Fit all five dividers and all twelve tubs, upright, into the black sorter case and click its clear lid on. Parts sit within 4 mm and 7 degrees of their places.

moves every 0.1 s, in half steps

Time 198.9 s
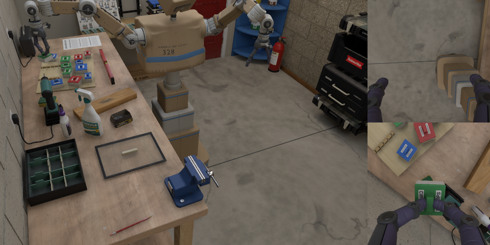C539 R310692634500600500589500454005t500490645i500512646e373636660 L610704643500600500408500461126t500575646i500426647e589638695

B544500500
B545500499
B548500499
B550500500
B552500500
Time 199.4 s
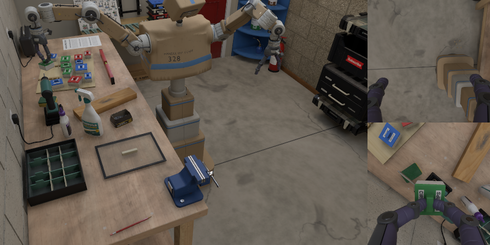C539 R319692612500600500588500453005t500490645i500512646e382636639 L620704620500600500408500461126t500575646i500426647e599638674

B553499500
B554499499
B555500499
B554500499
B553500500
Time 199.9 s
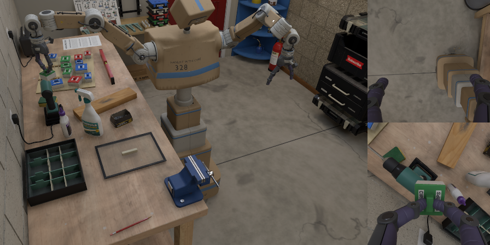C539 R330692587500600500588500453005t500490645i500512646e393636614 L630704594500600500408500461126t500575646i500426647e609638648

B554500500
B551500500
B549500499
B546500499
B544500500
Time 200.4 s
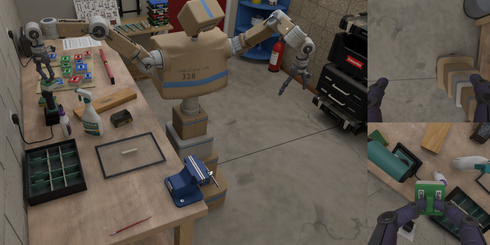C539 R340692564500600500588500453005t500490645i500512646e402636591 L640704571500600500408500461126t500575646i500426647e619637625

B541500500
B537500500
B534500500
B529500500
B525500499
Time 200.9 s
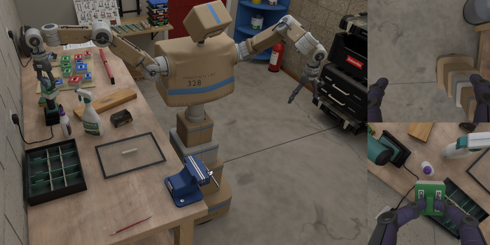C539 R346692548500600500588500453005t500490645i500512646e410636574 L647704555500600500408500461126t500575646i500426647e627637608

B521499499
B516499500
B511500500
hold
hold
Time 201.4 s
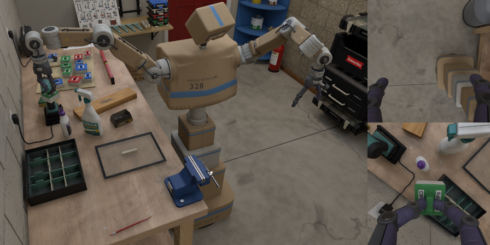C539 R349692543500600500588500453005t500490645i500512646e412636567 L649705549500600500408500461126t500575646i500426647e629637601

hold
hold
Ri500468481
hold
hold
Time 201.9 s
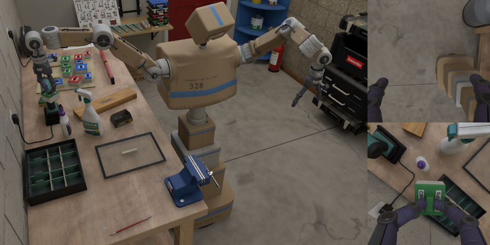C539 R349692543500600500588500453005t500490645i500512646e412636567 L649705549500600500408500461126t500575646i500426647e629638600

hold
R500508494500490500500
R501524481500480500500
R499544463500466500500
R499558451500454500500
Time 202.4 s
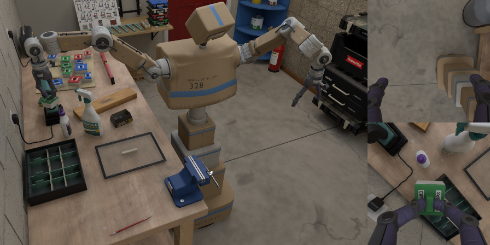C539 R348699537500600500595500469005t500490645i500512646e411638564 L649704549500600500408500461126t500575646i500426647e629638600

R497574439500442500500
R496584430497434501500
R496590424497430501500
R495590426497430501500
R496586441498444499500
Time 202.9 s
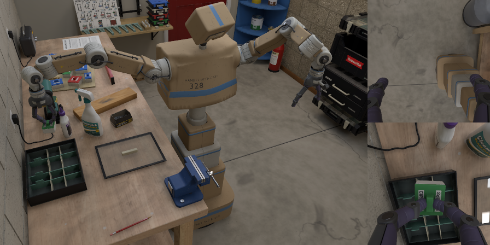C539 R347722518500600500596500527005t500490645i500512646e405652554 L649704549500600500408500461126t500575646i500426647e629638600

R498580459498460499500
R499578480497478501500
R502576494
R501560503497498501500
R501542503
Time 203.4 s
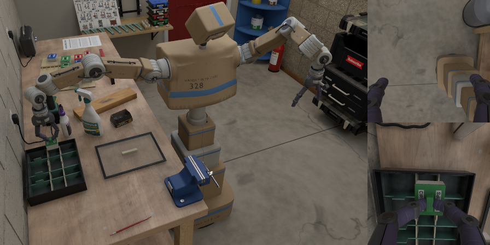C539 R347741514500600500592500540005t500490645i500512646e402664549 L649704549500600500408500461126t500575646i500426647e629638601

R501520503
hold
hold
hold
hold
R497500503
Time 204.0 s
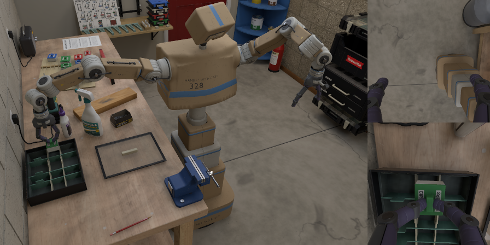C539 R347743514500600499592500540005t500490645i500512646e402665548 L649704549500600500408500461126t500575646i500426647e629638601

R492506504
R494510504
R499512504
R503518503
R503524503
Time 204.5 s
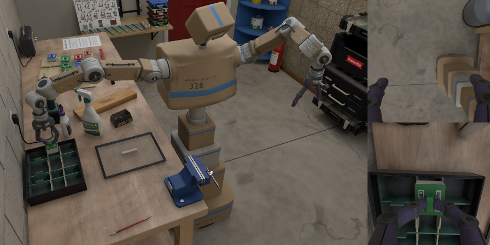C539 R346747514500600499592500540005t500490645i500512646e401668548 L649704549500600500408500461126t500575646i500426647e629638601

R501532504
R501536504
R501536503497502501500
R501532503
R502522505
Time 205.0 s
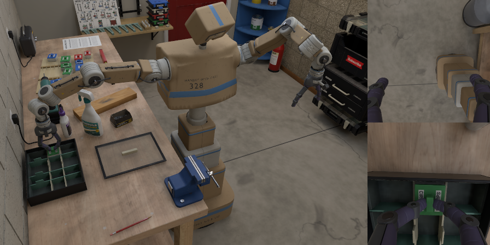C539 R346756514500600499592501539005t500490645i500512646e400673547 L649704549500600500408500461126t500575646i500426647e629638601

R502512505
hold
hold
R501500503
hold
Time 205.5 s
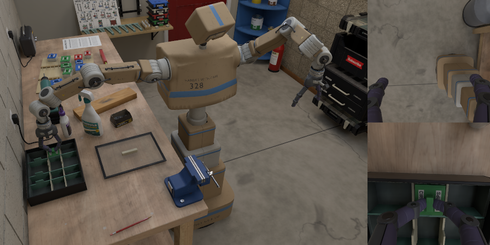C539 R346758514499600498592501539005t500490645i500512646e400674547 L649704549500600500408500461126t500575646i500426647e629638600

hold
Rt500516492i500475487
Rt500506498i500491497
Rt500499500i500501500
Rt500497500i500503500
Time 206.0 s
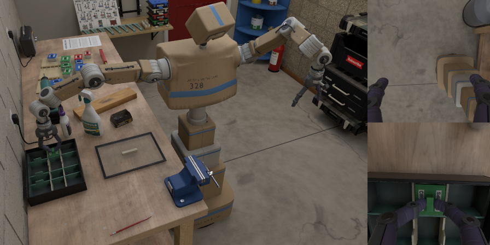C539 R346758514499600498592501539008t500489646i500514646e399675547 L649704549500600500408500461126t500575646i500426647e629638600

Rt500497500i500503500
hold
R502498505t500498500
R502482505t500498500
R502462505i500502501
R503432503t500498500i500500501
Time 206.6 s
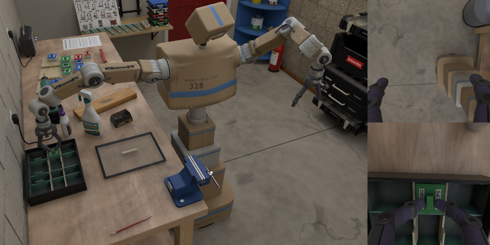C539 R346755514500600498592501539013t500486645i500516646e400672548 L649704549500600500408500461126t500575646i500426647e629638600

R503406503t500498501
R501382503t500498501i500500501
R503370503t500498501i500501500
R508376507
R518386515503502499500
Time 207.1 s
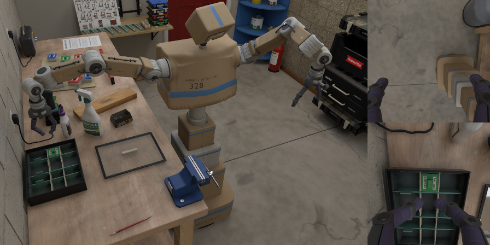C539 R346727514499600498592502539017t500483646i500516647e403659551 L649704549500600500408500461126t500575646i500426647e629638601

R536392528503506499500
R556398540503510499500
R564404545501510498500
R558420540501510498500
R542438530
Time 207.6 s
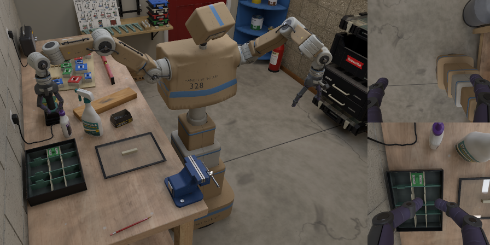C539 R358703523499600499595501532017t500483646i500517647e416637558 L649705549500600500408500461126t500575646i500426647e629638600

R528460521503504499500
R517478513
R506490507501502498500
hold
hold
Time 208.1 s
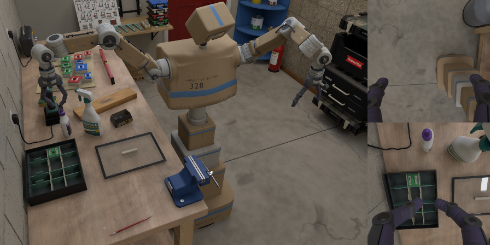C539 R361698525500600499595500530017t500483646i500517647e419633560 L649704549500600500408500461126t500575646i500426647e629638600

hold
R503496503 B497500500
B492501500
B486503500
B480504500
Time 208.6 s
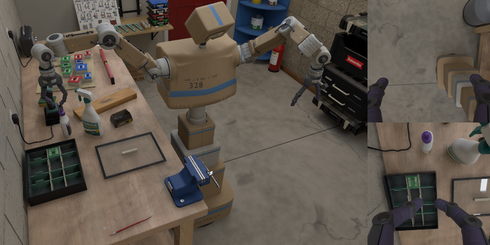C539 R361698528500600500595500530017t500483646i500517647e419633563 L648704551500600500408500461126t500575646i500426647e629637604

B473505500
B467505500
B461506500
B457507500
B452509500
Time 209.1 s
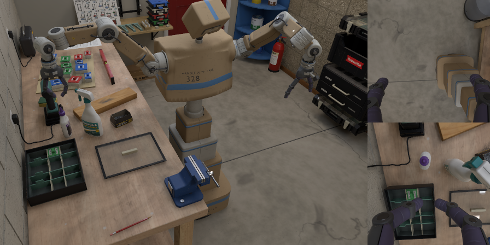C539 R357698545500600500595500530017t500483646i500517647e414633580 L644704569500600500408500461126t500575646i500426647e625637621

B446510500
B442510500
B437510500
B434511500
B432512499
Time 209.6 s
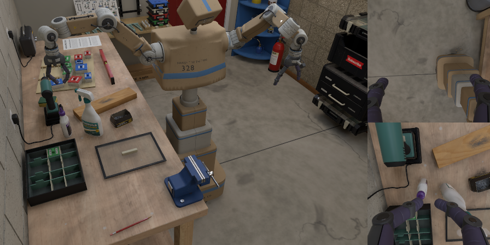C539 R350698575500600499595500530017t500483646i500517647e408633609 L637704599500600500408500461126t500575646i500426647e618637650

B428513499
B426513500
B424513500
B422513500
B422513500
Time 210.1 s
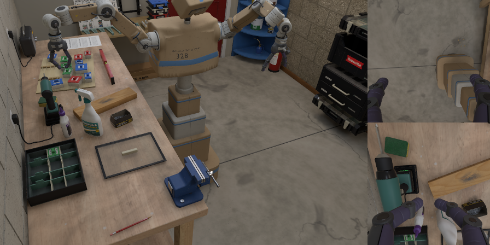C539 R341698613500600500595500530017t500483646i500517647e399633647 L629704636500600500408500461126t500575646i500426647e609637687

B421513500
B422513500
B424513500
B425513500
B426513499
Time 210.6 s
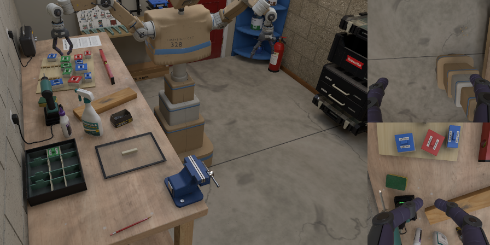C539 R333698651500600500595500530017t500483646i500517647e390633685 L620705674500600500408500461126t500575646i500426647e600638726

B428513499
B431512500
B435511500
B438510500
B443510500
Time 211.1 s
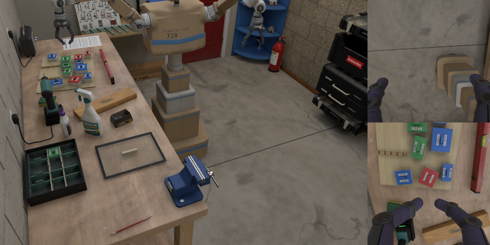C539 R324698686500600500595500530017t500483646i500517647e382633720 L612704709500600500408500462126t500575646i500426647e592638760

B448509500
B451509500
B456508500
B462506500
B468505500
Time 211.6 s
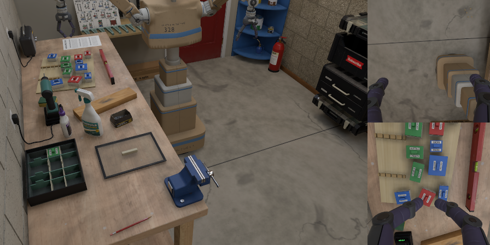C539 R319698710500600499595500530017t500483646i500517647e377633744 L606704733500600500408500462126t500575646i500426647e587638784

B474504500
B480504500
B487502500
B493501500
hold
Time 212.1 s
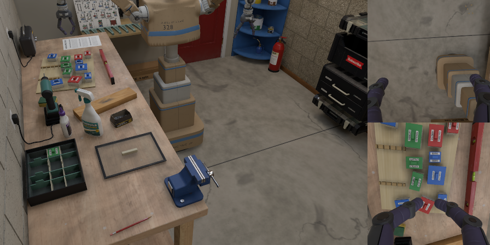C539 R317698719500600499595500530017t500483646i500517647e375633753 L604705742500600500408500462126t500575646i500426647e585638792

hold
hold
hold
hold
hold
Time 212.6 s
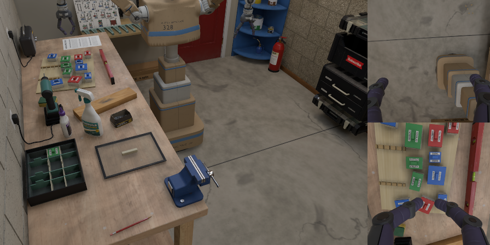C539 R317698719500600500595500530017t500483646i500517647e375633753 L604704741500600500408500462126t500575646i500426647e585637793

hold
R494510511
R486524520500502500500
R477544534
R466560545500504500500
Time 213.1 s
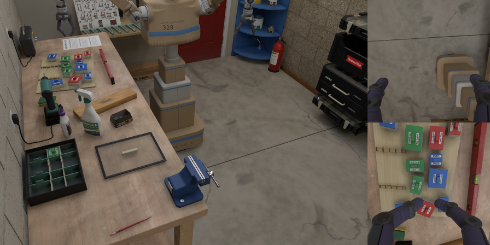C539 R314703722500600500596500529017t500483646i500517647e373635753 L604704741500600500408500462126t500575646i500426647e585637793

R456578556
R451592565499504502500
R447600570499506502500
R446598572501506503500
R444600571502506501500
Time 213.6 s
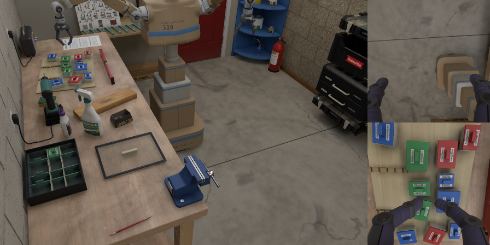C539 R301726737501600499597499525017t500483646i500517647e361645756 L604704741500600500408500462126t500575646i500426647e585638793

R447598568
R453588559499504502500
R460572551501504504500
R471556538
R483536524501502503500
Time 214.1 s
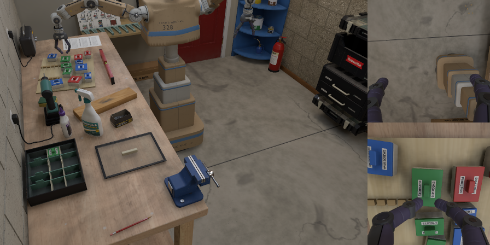C539 R290748750501600500598499522017t500483646i500517647e350662762 L604704741500600500408500462126t500575646i500426647e585638793

R491518512
hold
hold
hold
hold
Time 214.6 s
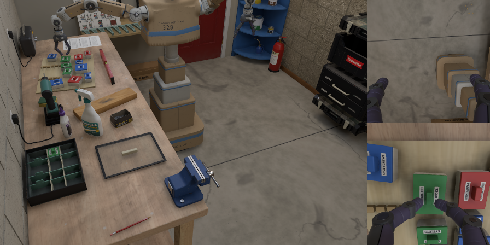C539 R289751752500600500598500521017t500483646i500517647e349665763 L604704741500600500408500462126t500575646i500426647e585638793

hold
R504506501t500497500i500503500
R504514499
R504520501i500502500
R501522503
R501518503
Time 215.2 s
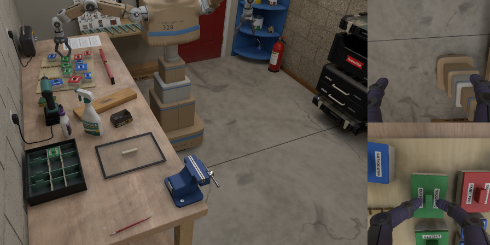C539 R289755751500600500598500521023t500480646i500519647e349667762 L604704741500600500408500462126t500575646i500426647e585638793

R501510503
hold
hold
hold
Rt500505500i500495500
hold
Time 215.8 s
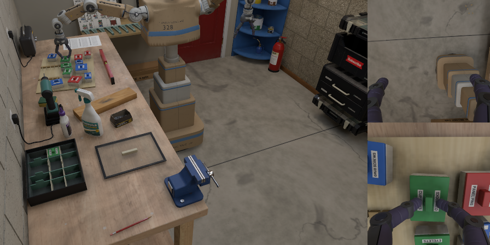C539 R289757751500600500598500521021t500481646i500518647e348668762 L604704741500600500408500462126t500575646i500426647e585638793

Rt500505500i500495500
Rt500505500i500495500
Rt500505500i500495500
Rt500501500i500495500
Rt500505498i500493497
Rt500514493i500481490
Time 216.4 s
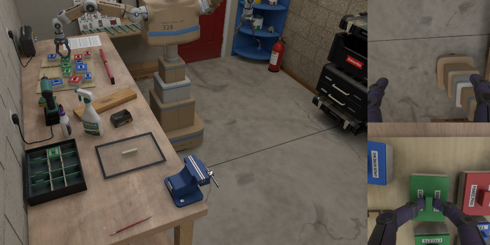C539 R289756751500600500598500521009t500487647i500512647e348668762 L604704741500600500408500462126t500575646i500426647e585638793

Rt500522488i500470482
Rt500524487i500468480
R501488503i500468481
R501474503
R501452503
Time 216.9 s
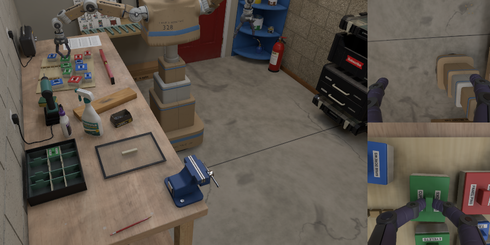C539 R289755751500600500598500521005t500489645i500511646e349667762 L604704741500600500408500462126t500575646i500426647e585638793

R503428503
R503404503
R501384503
R502380501
R505384498
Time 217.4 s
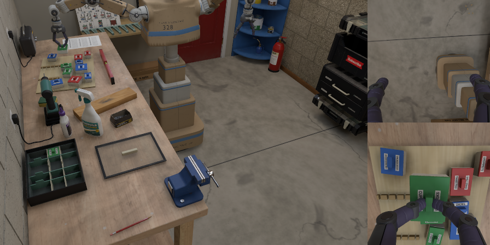C539 R289731751500600500598500521005t500489645i500511646e353655764 L604704741500600500408500462126t500575646i500426647e585638793

R512394485498498499500
R522400463498496499500
R532406448501492498500
R536402437501490498500
R537408439499492497500
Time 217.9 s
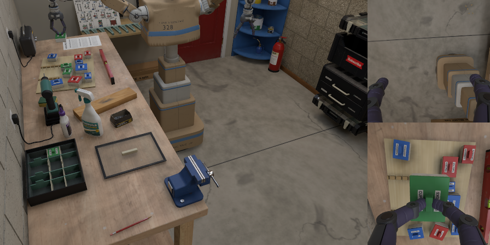C539 R295706741500600501597500526005t500489645i500511646e359646761 L604705741500600500408500462126t500575646i500426647e585638793

R533420446498492499500
R526436458498494499500e503502486
R519452471498496499500
R512472485
hold
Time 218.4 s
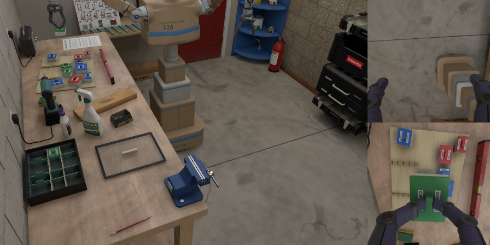C539 R301692730500600500595500530005t500489645i500511646e361645758 L604704741500600500408500462126t500575646i500426647e585638793

R504494501
hold
hold
R501496504500498500500
B503500500
B507499500
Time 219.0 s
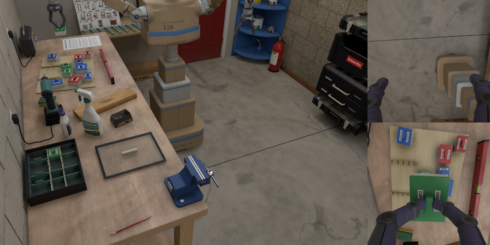C539 R301692730500600500595500531005t500489645i500511646e361645757 L604704741500600500408500462126t500575646i500426647e585638792

B510498500
B513498500
B517497500
B521496500
B524496500
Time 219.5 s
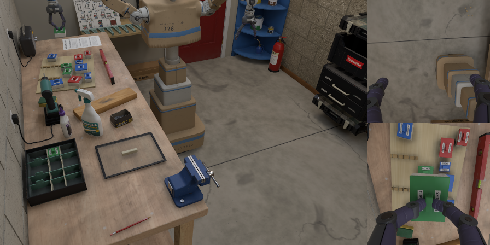C539 R302692723500600500595500531005t500489645i500511646e363645750 L606704734500600500408500462126t500575646i500426647e586638785

B528496500
B531495500
B533495500
B537494500
B540494500
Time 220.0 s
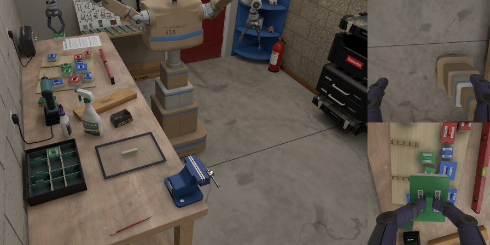C539 R306692707500600500595500531005t500489645i500511646e367645734 L610704718500600500408500462126t500575646i500426647e590638769

B541493500
B544493500
B546493500
R503496503 B548492500
B550492500
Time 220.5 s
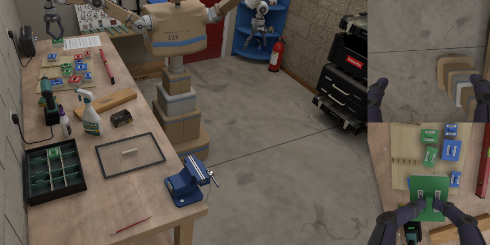C539 R312692684500600500595500531005t500489645i500511646e372645712 L615704696500600500408500462126t500575646i500426647e596638747

B551492500
B554491500
B554491500
B555491500
B555491500
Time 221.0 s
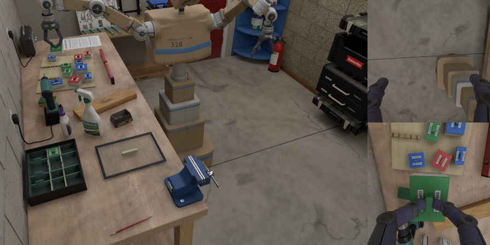C539 R318692657500600500595500531005t500489645i500511646e378645685 L622704668500600500408500462126t500575646i500426647e602638720

B555491500
B556491500
B555491500
B555491500
B554492500
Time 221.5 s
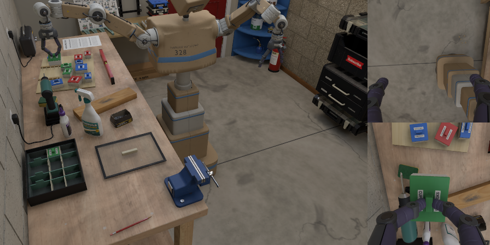C539 R325692629500600500595500531005t500489645i500511646e385645657 L628705641500600500408500462126t500575646i500426647e609638692

B555492500
B554491500
B551491500
B550492500
B549492500
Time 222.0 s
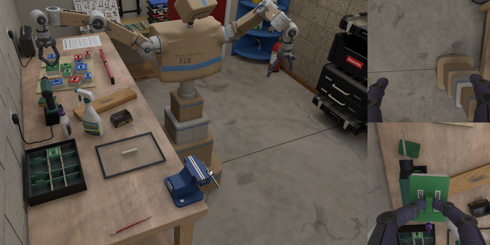C539 R331692603500600500595500531005t500489645i500511646e391645631 L634704614500600500408500462126t500575646i500426647e615638666

B547492500
B545493500
B542494500
B539494500
B537494500
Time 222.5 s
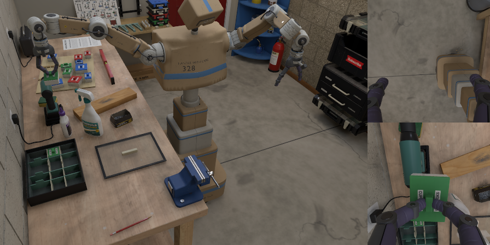C539 R337692581500600500595500531005t500489645i500511646e397645609 L640704592500600500408500462126t500575646i500426647e621638644

B533494500
B531495500
B528496500
B524496499
B520496500
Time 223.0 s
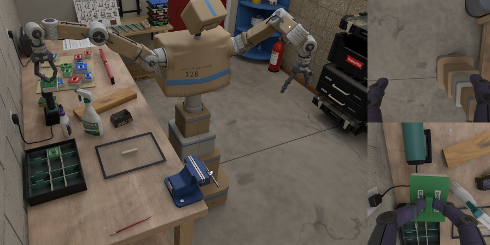C539 R340692566500600500595500531005t500489645i500511646e400645594 L644705577500600500408500462126t500575646i500426647e624638629

B518497500
B514498500
B511498500
B507499500
hold
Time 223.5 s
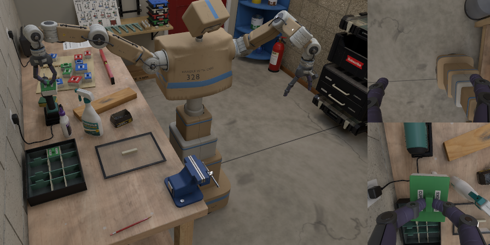C539 R341692559500600500595500531005t500489645i500511646e402645587 L645704570500600500408500462126t500575646i500426647e626638622

hold
hold
hold
hold
hold
